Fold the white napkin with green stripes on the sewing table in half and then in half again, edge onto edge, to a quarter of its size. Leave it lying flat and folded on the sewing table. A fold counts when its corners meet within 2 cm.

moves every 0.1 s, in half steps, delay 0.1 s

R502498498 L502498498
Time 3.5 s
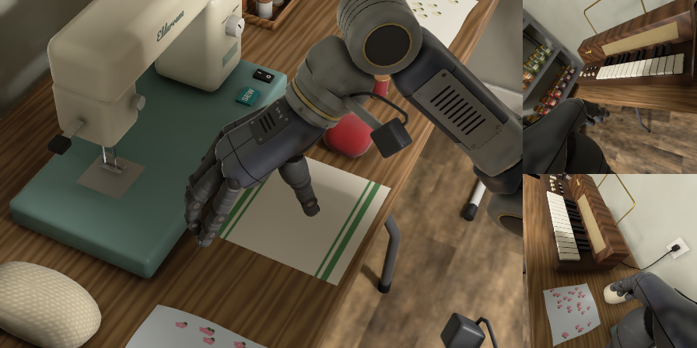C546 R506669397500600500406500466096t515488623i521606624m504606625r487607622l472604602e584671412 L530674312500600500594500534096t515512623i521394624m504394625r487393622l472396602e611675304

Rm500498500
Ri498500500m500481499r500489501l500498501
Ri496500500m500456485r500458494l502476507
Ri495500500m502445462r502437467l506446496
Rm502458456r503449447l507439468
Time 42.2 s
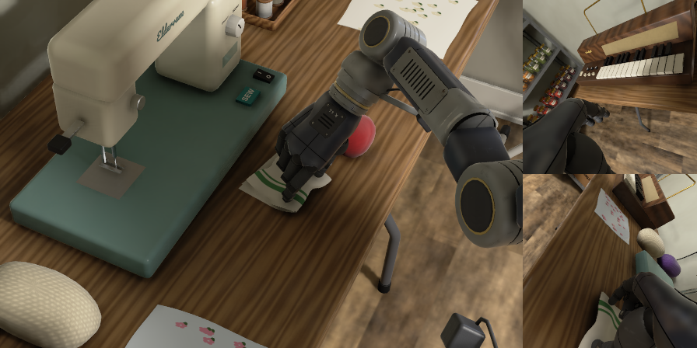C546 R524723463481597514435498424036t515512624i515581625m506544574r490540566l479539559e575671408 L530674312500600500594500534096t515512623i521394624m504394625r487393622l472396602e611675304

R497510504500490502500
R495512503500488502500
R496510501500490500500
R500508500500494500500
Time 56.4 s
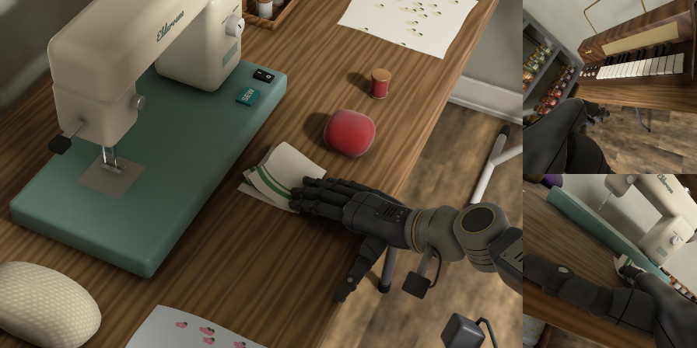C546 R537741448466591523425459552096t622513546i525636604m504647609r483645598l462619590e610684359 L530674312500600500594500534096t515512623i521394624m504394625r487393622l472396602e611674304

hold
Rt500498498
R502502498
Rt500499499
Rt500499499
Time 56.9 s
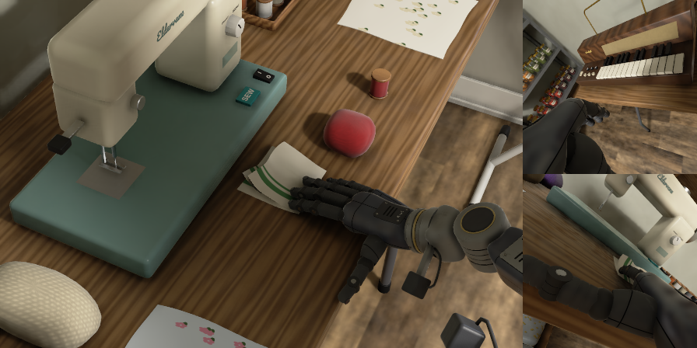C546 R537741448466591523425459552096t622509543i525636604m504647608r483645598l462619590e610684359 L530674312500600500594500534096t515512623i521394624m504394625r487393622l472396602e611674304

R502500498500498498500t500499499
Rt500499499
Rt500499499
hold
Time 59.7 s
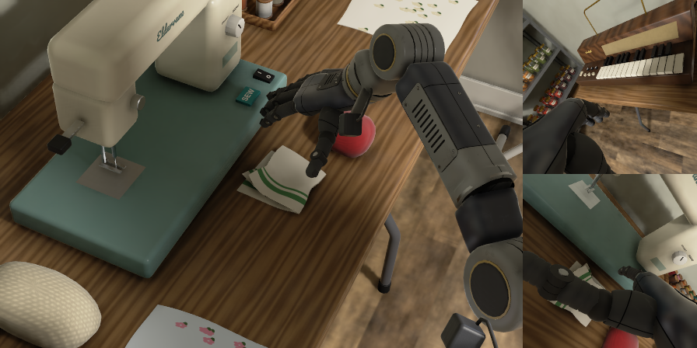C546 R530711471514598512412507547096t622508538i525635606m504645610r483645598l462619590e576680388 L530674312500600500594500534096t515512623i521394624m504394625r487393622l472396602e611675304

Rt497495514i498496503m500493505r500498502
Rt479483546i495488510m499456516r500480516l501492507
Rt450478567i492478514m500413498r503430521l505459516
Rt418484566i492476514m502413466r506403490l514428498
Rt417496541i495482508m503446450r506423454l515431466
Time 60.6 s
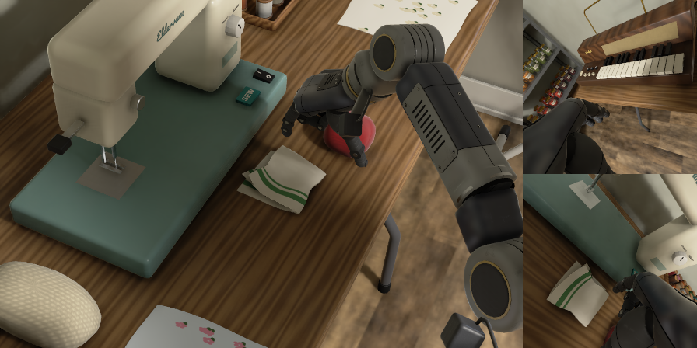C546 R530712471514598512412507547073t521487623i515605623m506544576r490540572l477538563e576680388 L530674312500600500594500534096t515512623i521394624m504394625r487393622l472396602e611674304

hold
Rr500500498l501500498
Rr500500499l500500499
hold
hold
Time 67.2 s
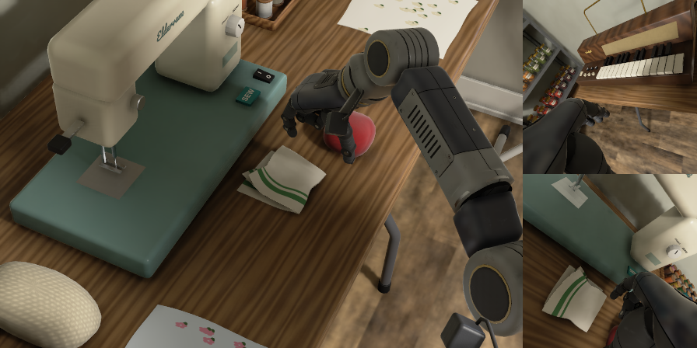C546 R528712472511599509420504559050t515502625i515589625m506544574r490540566l479539559e576680387 L530674312500600500594500534096t515512623i521394624m504394625r487393622l472396602e611674304

R485498504496534512500t500511499i500488500
R483500503498534510500t500512499i500495500
R484500501498536510500t500504500i500495500
R486498502496536512500t500503500
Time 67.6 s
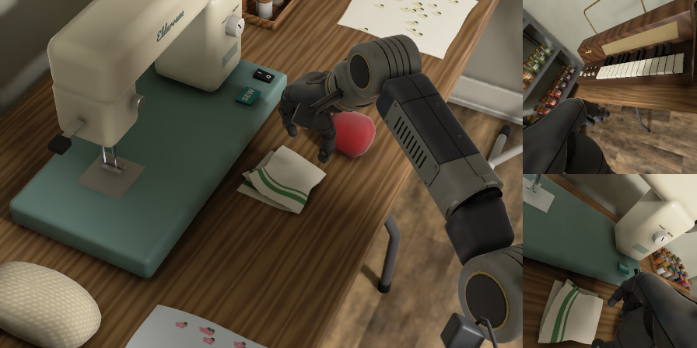C546 R524712473505600504438500579031t515515624i515578625m506544574r490540566l479539559e574680385 L530674312500600500594500534096t515512623i521394624m504394625r487393622l472396602e611674304

R486500502496536512500t500503500
R485502504498536512500t500499500i500499500
R486504502498536512500t500503500i500496500m500500499r500500499l500500499
R486504502496534512500t500502500i499500500m500500501r500500501l501500500
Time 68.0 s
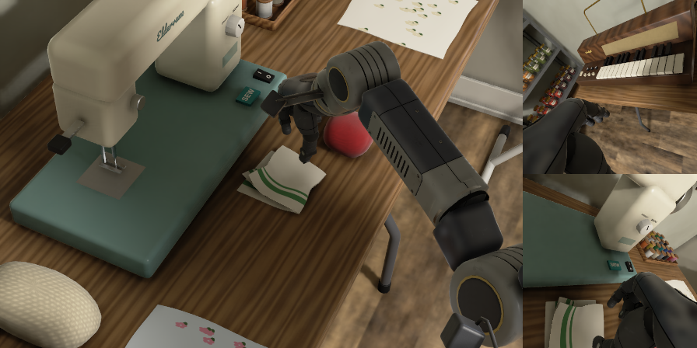C546 R520713473497600502462497593029t515516624i515575625m506544574r490540566l479539559e572679384 L530674312500600500594500534096t515512623i521394624m504394625r487393622l472396602e611674304

R486504502496534512500t500504500i500497500m500500499r500500499l500500499
R486508502496536510500t500501500i500502500m500500501r500500501l500500501
R486510502498536510500i500501500
R486510502498536512500
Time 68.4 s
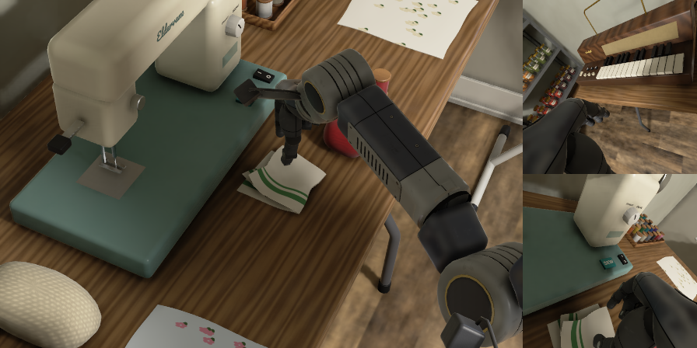C546 R516715474489599501488498599025t515519624i515574625m506543574r490540566l478539559e568678383 L530674312500600500594500534096t515512623i521394624m504394625r487393622l472396602e611674304

R486512502496536512500
R486514502496536512500
R484514501498536512500
R486514500498532510500
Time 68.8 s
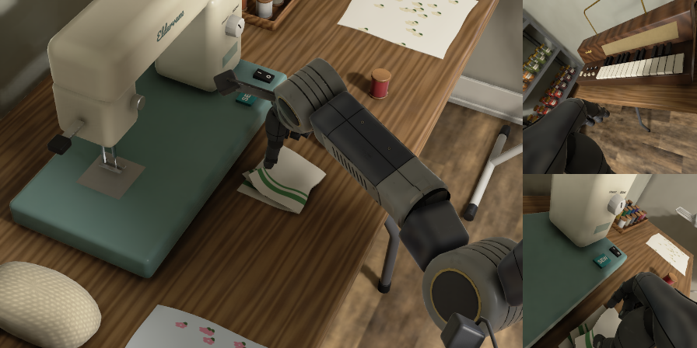C546 R512718474481598502516501599026t515519624i515575625m506543575r490540567l478539560e564676383 L530674312500600500594500534096t515512623i521394624m504394625r487393622l472396602e611675304

R492506501499520506500
R500500500
hold
hold
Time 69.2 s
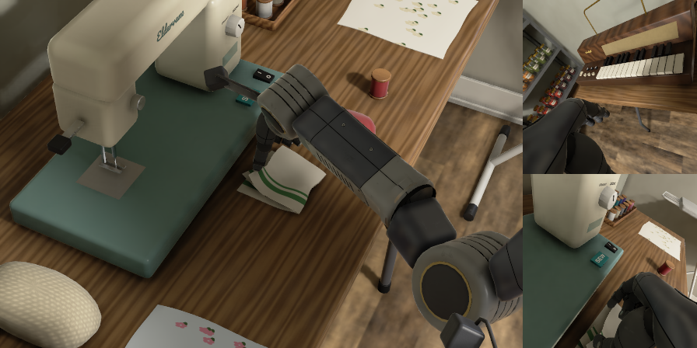C546 R510720475478597504528502596026t515519624i515575625m506543575r490540567l478539560e561674383 L530674312500600500594500534096t515512623i521394624m504394625r487393622l472396602e611675304

hold
R502508498498496502500
R504516499496494501500
R504520501
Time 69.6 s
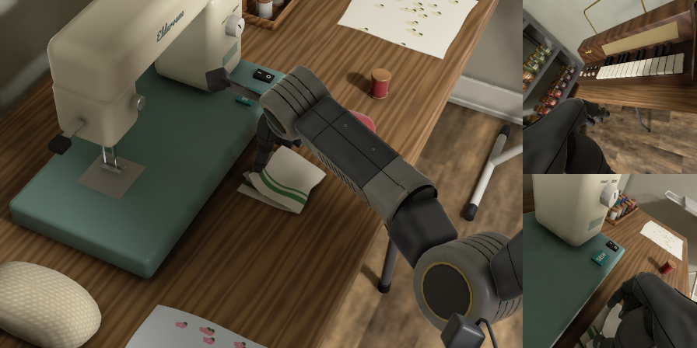C546 R510721475477597503526503597026t515519624i515575625m506543575r490540567l478539560e561674383 L530674312500600500594500534096t515512623i521394624m504394625r487393622l472396602e611675304

R502520500500498500500
R502518498
R502514498
R502510498
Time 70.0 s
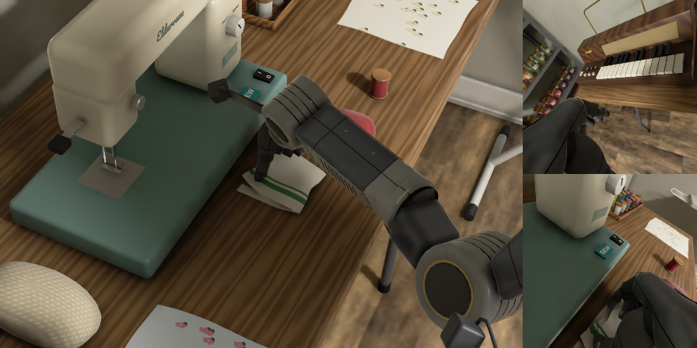C546 R510726475478597502525504597026t515519624i515575625m506543575r490540567l478539560e562675384 L530674312500600500594500534096t515512623i521394624m504394625r487393622l472396602e611675304

R502506498
R502504498
hold
hold
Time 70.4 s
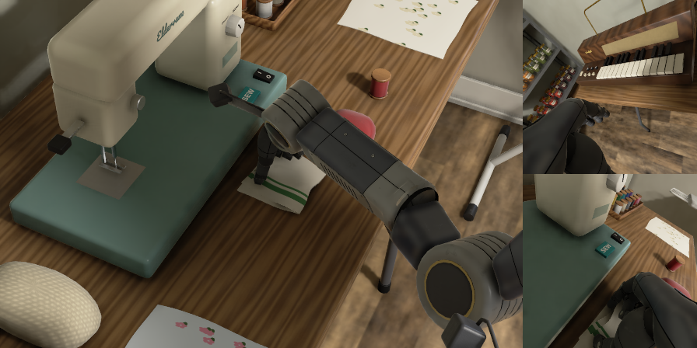C546 R510727475477597502525503597026t515519624i515575625m506543575r490540567l478539560e562675384 L530674312500600500594500534096t515512623i521394624m504394625r487393622l472396602e611674304

R501504496502500500500t500492500i500510500
R501506494504500499500i500512500
R501504494i500512500
R501504492i500509500
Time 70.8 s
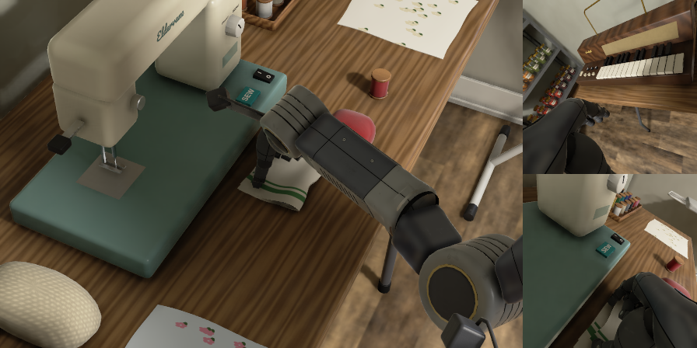C546 R510727474478597505525501597035t515513624i515582625m506544575r490540567l478539560e563675383 L530674312500600500594500534096t515512623i521394624m504394625r487393622l472396602e611674304

R501504492t500497500i500507500
R503504492
R503504492t500497500i500503500
Rt499497500
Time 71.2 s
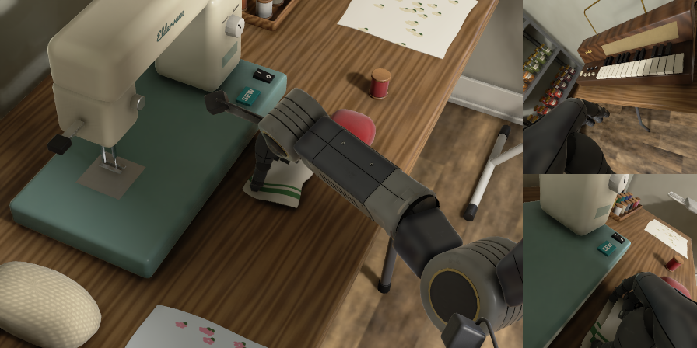C546 R509727473478597505524501597039t516511624i516587625m506544575r490540567l478539560e563675382 L530674312500600500594500534096t515512623i521394624m504394625r487393622l472396602e611674304

Ri499500500
Rt499503500i499497500m500500499r500500499l501500499
Rt500505500i500495500m500500497r500500497l501500498
Rl501500497
Rm500500497r500500497
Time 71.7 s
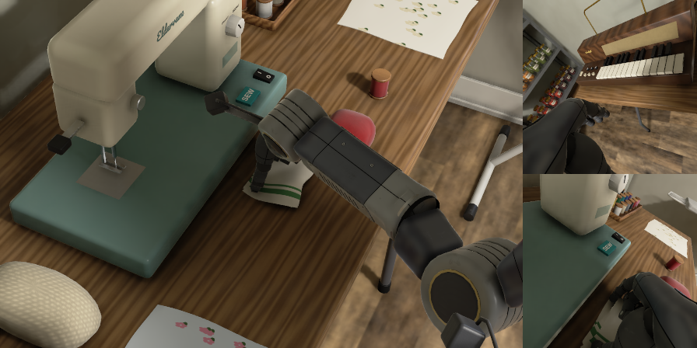C546 R509727473478597505525501597038t515512624i515586625m506544574r490540566l479539559e563676382 L530674312500600500594500534096t515512623i521394624m504394625r487393622l472396602e611674304

Ri500497500m500500498r500501498l500501498
hold
hold
R500496498l500500501
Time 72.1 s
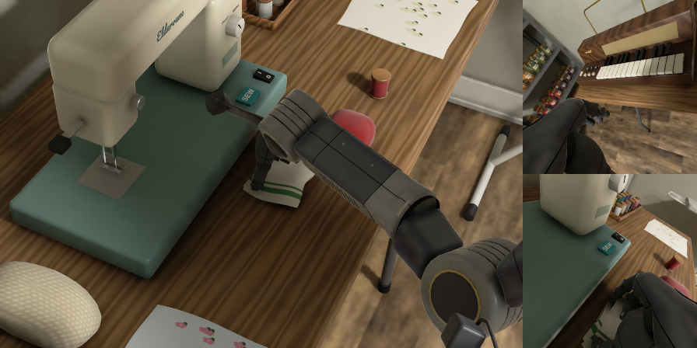C546 R509727473478597505525501597034t516515624i515584625m506544570r490541562l479540556e563676382 L530674312500600500594500534096t515512623i521394624m504394625r487393622l472396602e611674304

R500488500t499501500m500500501r500500501
R495476503
R493466505t500495500i500501500m500500504r500500502l500500502
R493458505t500495500r500500502
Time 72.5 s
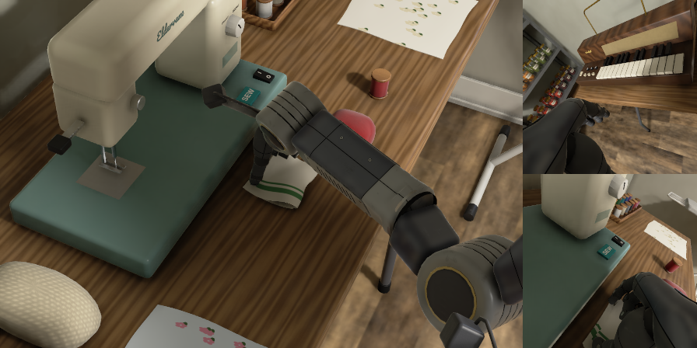C546 R508724474478597504525501597033t515515624i515582625m506544571r490541563l478540557e562675383 L530674312500600500594500534096t515512623i521394624m504394625r487393622l472396602e611675304

R495462503r500500502
R498480500
Rl500499501
hold
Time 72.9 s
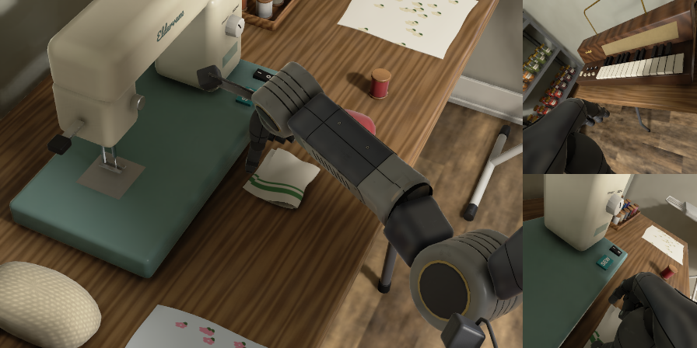C546 R507718474478597504525501597038t515511624i515583625m506544574r490541565l478540559e560674383 L530674312500600500594500534096t515512623i521394624m504394625r487393622l472396602e611675304

R505490497500498500500l501499501
R511468494500490498500
R522450487501484496500
R540444478501476494500
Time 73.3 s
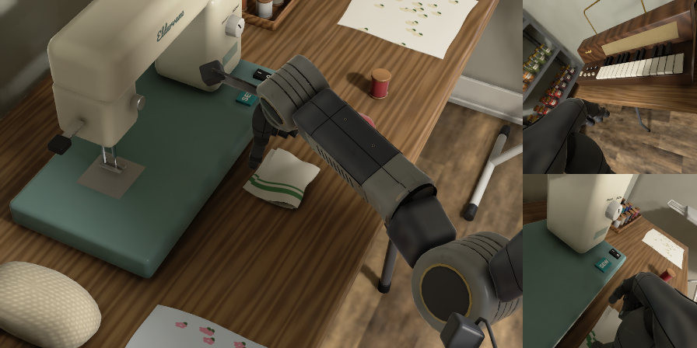C546 R508714473479598503520501598038t515510624i515583625m506544574r490541566l479539560e561674383 L530674312500600500594500534096t515512623i521394624m504394625r487393622l472396602e611675304

R557444471501472494500
R570452467499472494500
R575462466499472494500
R572470467501474494500
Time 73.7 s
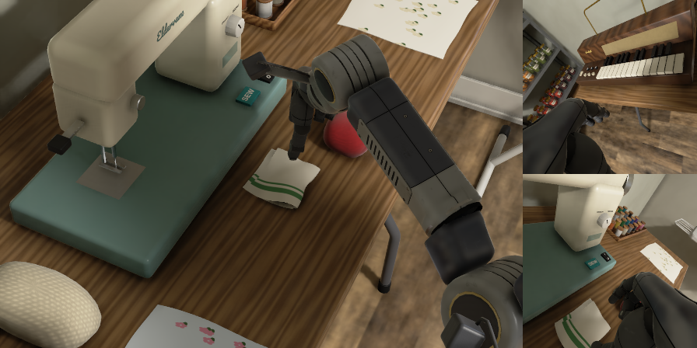C546 R521703467483599500500500600038t515510624i515583625m506544574r490541566l479539560e569679379 L530674312500600500594500534096t515512623i521394624m504394625r487393622l472396602e611675304

R566474470501476494500
R559478473499480494500
R551482476499482494500
R542486480501486496500
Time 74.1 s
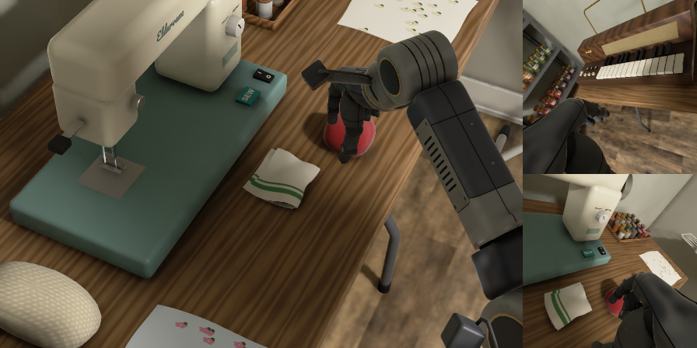C546 R535698461488599498483500598038t515510624i515583625m506544574r490541566l479539560e579683375 L530674312500600500594500534096t515512623i521394624m504394625r487393622l472396602e611674304

R533488487500490498500
R517492493
hold
hold
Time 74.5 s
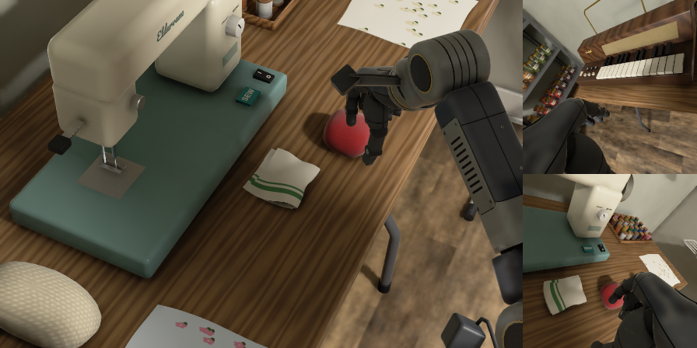C546 R540696458490599498476500597038t515510624i515583625m506544574r490541566l479539560e583684374 L530674312500600500594500534096t515512623i521394624m504394625r487393622l472396602e611674304

hold
hold
hold
hold
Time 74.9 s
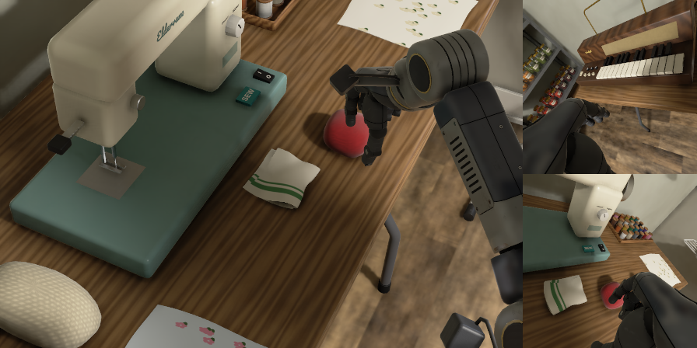C546 R540696458490599498476500597038t515510624i515583625m506544574r490541566l479539560e583684374 L530674312500600500594500534096t515512623i521394624m504394625r487393622l472396602e611674304

hold
hold
hold
hold
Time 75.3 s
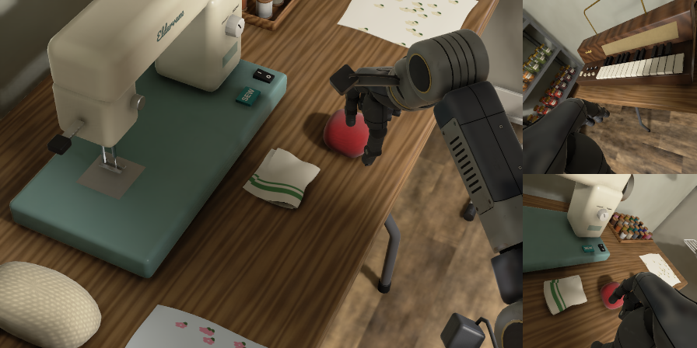C546 R540696458490599498477500597038t515510624i515583625m506544574r490541566l479539560e583684374 L530674312500600500594500534096t515512623i521394624m504394625r487393622l472396602e611674304

done
